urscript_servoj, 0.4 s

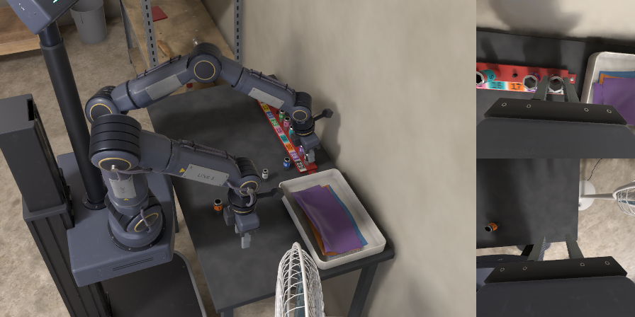R joints -20 -2 -35 124 -25 55 0, 309 -324 169, 0 0 -100, -1 -100 0, 40. L joints -25 70 -11 53 -15 52 28, 656 -2 51, 22 0 -98, 0 -100 0, 28. Torso joints 505. Base. Camera 44 -1061 1225, 23 67 -70, 94 -33 0
servoj([-0.3560, -0.0272, -0.6095, 2.1599, -0.4404, 0.9603, 0.0040]) # right
rq_move(161) # right
servoj([-0.4283, 1.2300, -0.2007, 0.9315, -0.2664, 0.9092, 0.4869]) # left
rq_move(189) # left
set_torso([0.505])
set_base([0.000, 0.000, 0.0000])

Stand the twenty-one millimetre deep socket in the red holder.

servoj([-0.4270, 1.2362, -0.2013, 0.9325, -0.2665, 0.9017, 0.4884]) # left
rq_move(212) # left
set_base([0.000, 0.000, -0.0005])
